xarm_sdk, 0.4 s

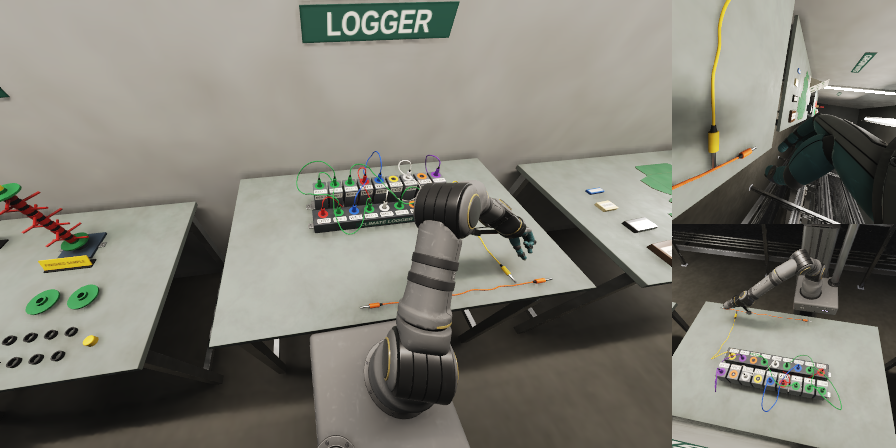R 292 -479 960, -62 -34 -71, 48 -88 0, 14, tips 13 21 104, 13 58 105, 5 36 62. Base. Camera 15 146 1544, 63 -10 -77, -16 -99 0
arm.set_servo_cartesian([292.0, -478.8, 959.6, 179.7, 45.1, 28.2])
arm.set_gripper_position(144)
arm.move_thumb(12.9, 21.0, 104.1)
arm.move_index(12.8, 58.2, 105.5)
arm.move_middle(5.1, 36.4, 62.2)
base.move(0.0, 0.0, 0.0)

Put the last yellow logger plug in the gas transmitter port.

arm.set_servo_cartesian([293.9, -475.3, 912.6, 179.7, 45.1, 15.4])
arm.set_gripper_position(145)
arm.move_thumb(12.7, 20.8, 104.1)
arm.move_index(12.5, 58.5, 105.6)
arm.move_middle(4.9, 36.7, 61.9)
base.move(0.0, 0.1, 0.0)
